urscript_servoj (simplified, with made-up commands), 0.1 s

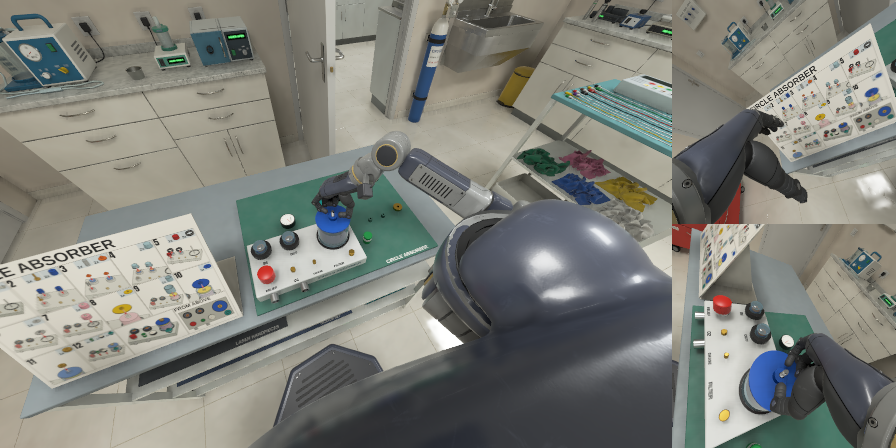R joints 77 65 -82 108 84 -70 -13, 429 -222 146, -9 10 -99, 74 67 0, 17, tips 17 24 107, 17 68 108, 6 45 64, -10 41 58, -22 41 52. L joints -91 -67 146 124 83 -114 16, 320 370 309, 0 0 -100, -100 0 0, 96, tips 15 12 123, 21 -106 124, 4 -106 125, -13 -107 122, -28 -104 102. Torso joints 557. Base. Head -30 54. Camera 96 -37 629, 51 -30 -81, -50 -86 0
right: servoj([1.3369, 1.1312, -1.4367, 1.8888, 1.4651, -1.2261, -0.2313])
right: rq_move(210)
right: set_thumb([0.017, 0.024, 0.107])
right: set_index([0.017, 0.068, 0.108])
right: set_middle([0.006, 0.045, 0.064])
right: set_ring([-0.010, 0.041, 0.058])
right: set_little([-0.022, 0.041, 0.052])
left: servoj([-1.5852, -1.1633, 2.5455, 2.1662, 1.4424, -1.9857, 0.2793])
left: rq_move(0)
left: set_thumb([0.015, 0.012, 0.123])
left: set_index([0.021, -0.106, 0.124])
left: set_middle([0.004, -0.106, 0.125])
left: set_ring([-0.013, -0.107, 0.122])
left: set_little([-0.028, -0.104, 0.102])
set_torso([0.557])
set_base([0.000, 0.000, 0.0000])
set_head([-0.5280, 0.9410])

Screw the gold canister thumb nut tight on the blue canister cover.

right: servoj([1.3160, 1.1842, -1.3732, 1.9006, 1.5169, -1.2643, -0.1929])
right: rq_move(203)
right: set_thumb([0.017, 0.023, 0.107])
right: set_index([0.017, 0.072, 0.108])
right: set_middle([0.006, 0.044, 0.071])
right: set_ring([-0.010, 0.039, 0.062])
right: set_little([-0.021, 0.039, 0.055])
left: servoj([-1.5842, -1.1614, 2.5444, 2.1676, 1.4410, -1.9852, 0.2783])
set_base([0.000, 0.000, 0.0001])
